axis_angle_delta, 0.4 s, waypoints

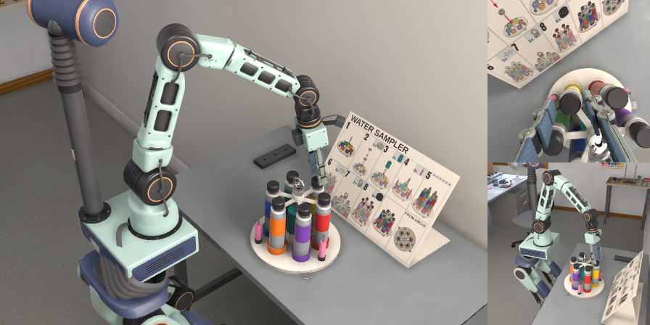R 470 -182 224, 20 -8 -98, -40 -92 -1, 45. Base. Camera -561 -1100 1264, 51 62 -59, 77 -64 0

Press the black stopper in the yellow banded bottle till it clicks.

position: 0.2 -0.1 0.2; rotation: 0.00 0.97 -0.24 0.1
base: 0.0 0.0 0.0
